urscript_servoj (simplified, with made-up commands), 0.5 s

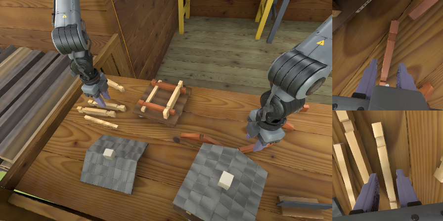R joints 83 35 -111 72 -65 2 30, 552 -290 49, 0 0 -100, -99 -14 0, 32. L joints 88 39 -116 77 -63 4 75, 543 310 65, 0 0 -100, -82 -58 0, 36. Torso joints 501. Camera 883 196 621, -52 -30 -80, -39 92 -9
right: servoj([1.4507, 0.6158, -1.9395, 1.2603, -1.1283, 0.0380, 0.5278])
right: rq_move(169)
left: servoj([1.5308, 0.6755, -2.0246, 1.3484, -1.0977, 0.0722, 1.3107])
left: rq_move(158)
set_torso([0.501])

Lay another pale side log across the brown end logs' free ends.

right: servoj([1.3960, 0.5905, -1.9457, 1.2042, -1.0765, 0.0236, 0.5129])
